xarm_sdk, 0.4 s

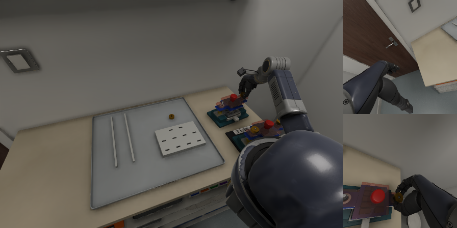R 418 -703 127, 0 0 -100, 81 -59 0, 22, tips 15 29 124, 24 65 125, 6 66 125, -10 40 61, -21 39 56. L 368 450 347, 0 0 -100, -100 0 0, 96, tips 15 12 123, 21 -106 124, 4 -106 125, -13 -107 122, -28 -104 102. Base. Head -34 44. Camera 100 -47 601, 59 -41 -70, -57 -83 0
right.set_servo_cartesian([418.3, -702.9, 127.4, 180.0, 0.3, 53.6])
right.set_gripper_position(193)
right.move_thumb(14.9, 28.9, 124.1)
right.move_index(23.9, 65.0, 125.0)
right.move_middle(6.2, 66.5, 125.0)
right.move_ring(-9.6, 40.1, 61.3)
right.move_little(-21.0, 39.5, 55.5)
left.set_servo_cartesian([367.7, 450.2, 346.6, 179.8, 0.0, -90.0])
left.set_gripper_position(850)
left.move_thumb(15.1, 12.0, 123.1)
left.move_index(21.1, -105.7, 124.2)
left.move_middle(4.0, -106.2, 125.3)
left.move_ring(-12.5, -106.9, 121.5)
left.move_little(-28.1, -104.4, 102.2)
base.move(0.0, 0.0, 0.0)
head.move(-34.4, 44.0)

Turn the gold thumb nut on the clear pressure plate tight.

right.set_servo_cartesian([418.6, -703.2, 127.6, 180.0, 0.2, 6.1])
right.set_gripper_position(56)
right.move_thumb(16.4, 43.5, 120.0)
right.move_index(22.9, 57.0, 123.0)
right.move_middle(5.7, 57.1, 122.0)
right.move_ring(-9.6, 40.6, 57.8)
right.move_little(-21.2, 40.6, 52.2)
left.set_servo_cartesian([367.6, 450.2, 346.6, 179.9, -0.1, -90.0])
base.move(-0.1, -0.1, 0.0)
